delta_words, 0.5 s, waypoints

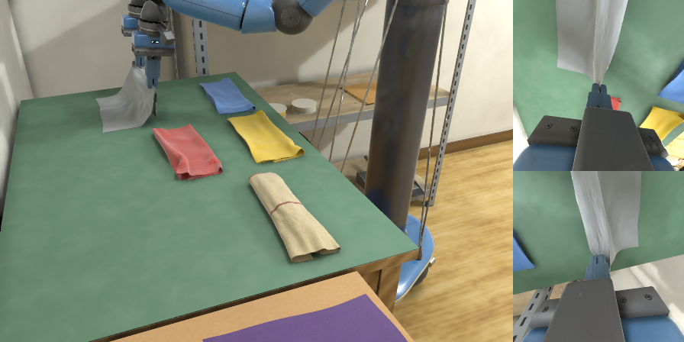R -336 405 1319, -14 99 -6, -92 -15 -36, 2. L -267 405 1140, -14 99 -5, 92 15 36, 3. Base. Camera 1312, -1 50 86, 100 2 0

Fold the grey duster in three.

R right 7 down 12 away 3 tipaway 0 close 2 L right 8 down 13 away 2 tipaway 0 open 2 B500500500
